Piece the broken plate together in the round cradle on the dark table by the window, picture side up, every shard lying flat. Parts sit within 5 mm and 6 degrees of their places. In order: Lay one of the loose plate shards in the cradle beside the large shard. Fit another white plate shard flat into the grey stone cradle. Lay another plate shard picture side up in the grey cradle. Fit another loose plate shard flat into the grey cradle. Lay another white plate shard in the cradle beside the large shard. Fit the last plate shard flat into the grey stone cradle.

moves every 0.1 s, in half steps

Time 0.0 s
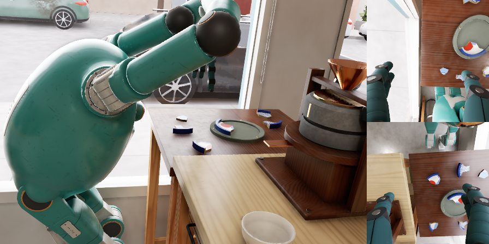C521 R522566516500600499478500598126t500425646i512574647m488574647e522523443 L532566622499600501523501403126t500575645i512426647m488426647e501528557

hold
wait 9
B499499497
B496498489
B492495478
B488493467
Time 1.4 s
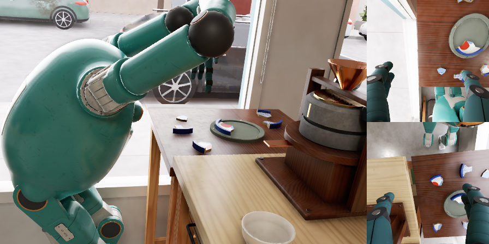C521 R521567512499600499481501598126t500425646i512574647m488574647e518523439 L534566618499600501519501402126t500575645i512426647m488426647e500528554

B485491456
B481489447
B478487440
B476486433
B474485427
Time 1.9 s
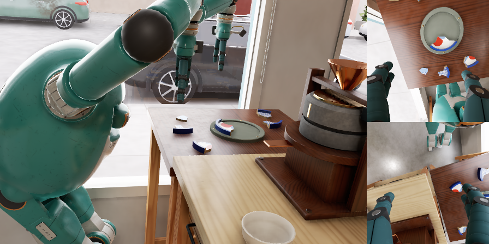C521 R503567483499600500504500600126t500425646i512574647m488574647e488523415 L540566583499600501496501400126t500575645i512426647m488426647e494528531

B473485424
B472485422
B472484421
B472484422
B473485425
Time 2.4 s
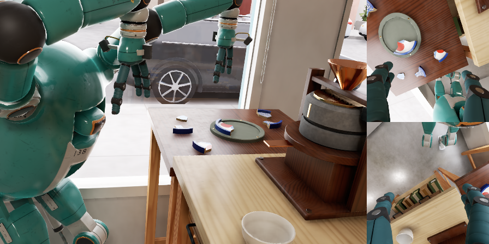C521 R472567453499600500533500594126t500425646i512574647m488574647e438523393 L537565538500600501467501406126t500575645i512426647m488426647e478529502

B474486429
B477487435
B480488442
B483490451
B486492461
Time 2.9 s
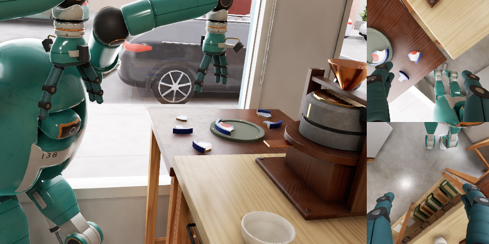C521 R444567437500600500553500585126t500425646i512574647m488574647e395523386 L526565506500600501447501415126t500575645i512426647m488426647e459529483

B490494471
B494496481
hold
hold
hold
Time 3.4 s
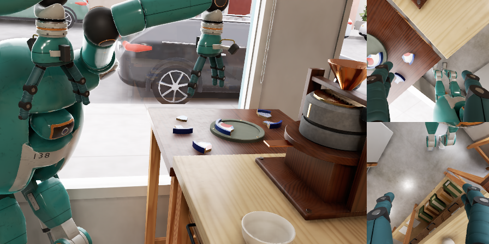C521 R438567435499600500557500582126t500425646i512574647m488574647e384523386 L523566500500600501444501417126t500575645i512426647m488426647e454529479

hold
hold
hold
hold
hold
L500502504500496500500t500492500i500509500m500509500
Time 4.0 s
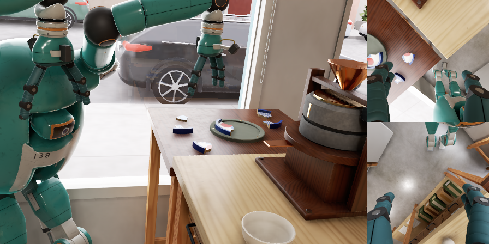C521 R438566435499600500557500582126t500425646i512574647m488574647e384523386 L523566500500600501444501417126t500575645i512426647m488426647e454528479

L498504510500490500500t500488500i500512500m500512500
L497508519500482500500t500489500i500511500m500511500
L498514527500472500500t500491499i500511499m500511499
L496520538500462500500t500493500i500511500m500511500
L494522548500452500500t500494500i500511500m500511500
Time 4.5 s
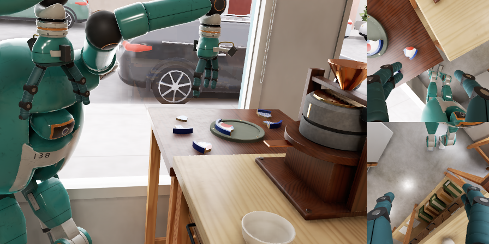C521 R438566435499600500557500582126t500425646i512574647m488574647e384523386 L522569506500600501462501407100t500560646i512443647m488443647e455530478

L494526559500442500500t500494500i500512500m500512500e517510499
L494532568501432502500t500493500i500512497m500512497e524512501
L493536577501424502500t500493500i500512493m500512493e533518501
L493538581502418499500t500492500i500513487m500513487e541522505
L492538584502416499500t500491498i500511486m500511486e547522509
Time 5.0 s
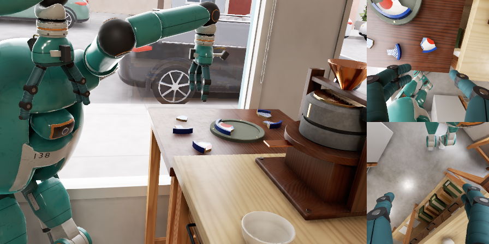C521 R438567435499600500557500582126t500425646i512574647m488574647e384523386 L520578527500600500534501406068t500549646i512464638m488464638e463535479

L490540584500416500500t500491495i500504493m500504493e553522513
L490540586500416500500t500491491i500502495m500502495e556522516
L490540586501416502500t500490488e563526521
L490540586501414502500t500495493e568528528
L492540584502414499500t500497495e567526535
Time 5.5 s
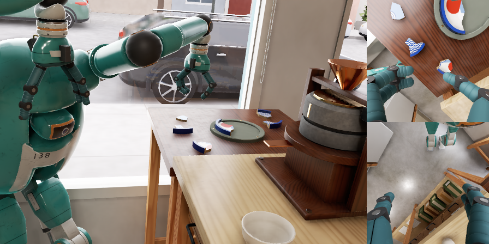C521 R438566435499600500557500582126t500425646i512574647m488574647e384523386 L517589550499600500591501459051t500536634i512468630m488468630e479541484

L492538584502416499500t500498496
L490540584500416500500t500497497
L490540586500416500500t500497501i500503499m500503499
L492538584500416500500t500500501i500500501m500500501e568528558
L491536577502422499500t500499500i500501500m500501500e556526561
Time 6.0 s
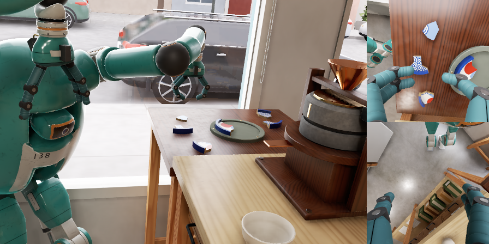C521 R438566435499600500557500582126t500425646i512574647m488574647e384523386 L514600573499600499593501536047t500533632i512469630m488469630e498549498

L491534571502428499500t500500497i500499500m500499500
L491530562500438500500i500499500m500499500
L494524554500448500500
L496518543500458500500
L496516532502468499500
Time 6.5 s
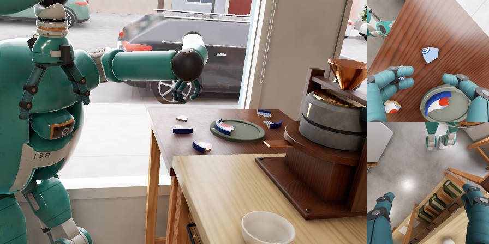C521 R438566435499600500557500582126t500425646i512574647m488574647e384523386 L513607587500600500564501577048t500533629i512468630m488468630e509555512

L498510520502478499500
L498506512500486500500
hold
hold
L500500500
hold
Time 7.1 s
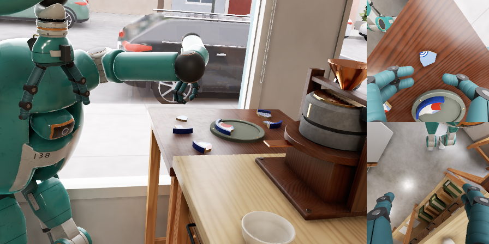C521 R438566435499600500557500582126t500425646i512574647m488574647e384523386 L512608590500600500557500582048t500533629i512468630m488468630e511557515

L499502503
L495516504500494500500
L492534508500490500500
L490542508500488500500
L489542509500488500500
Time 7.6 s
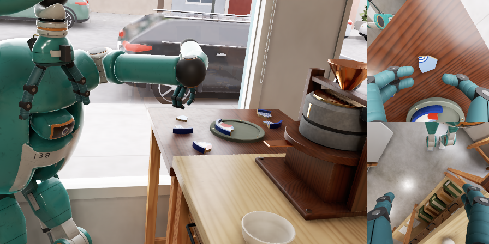C521 R438566435499600500557500582126t500425646i512574647m488574647e384523386 L511614591500600500552500585048t500533629i512468630m488468630e512560516

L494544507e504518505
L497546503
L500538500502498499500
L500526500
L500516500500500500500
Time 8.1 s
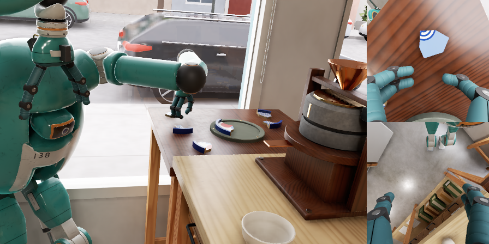C521 R438567435499600500557500582126t500425646i512574647m488574647e384523386 L510625592500600500549500587048t500533629i512468630m488468630e512566516

L500512500
hold
hold
hold
L498494501
L495490504
